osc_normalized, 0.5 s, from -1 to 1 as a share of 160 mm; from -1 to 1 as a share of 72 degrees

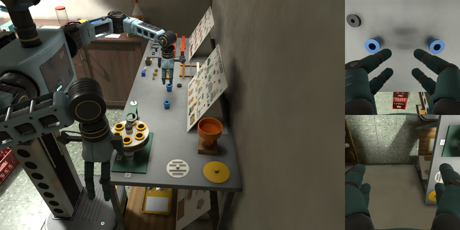R 404 -400 1147, 0 0 -100, 0 100 0, 112, tips 19 -66 131, 19 66 131, -19 66 131, -19 -66 131. L 499 322 980, 0 -1 -100, 0 -100 1, 34, tips 19 25 131, 19 -25 131, -19 -24 131, -19 24 131. Base. Camera 588 -749 1631, -5 77 -64, 100 6 0

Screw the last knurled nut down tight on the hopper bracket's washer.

[0.000, 0.002, 0.001, 0.000, 0.000, 0.000, -1.00, 0.000, 0.000, 0.000, 0.000, 0.000, 0.000, 0.000, 0.000, 0.000, 0.000, 0.000, 0.000, 0.201, 0.510, -0.250, -0.004, 0.004, 0.380, 0.35, 0.000, 0.000, 0.000, 0.000, 0.000, 0.000, 0.000, 0.000, 0.000, 0.000, 0.000, 0.000, 0.000, 0.000, 0.000]
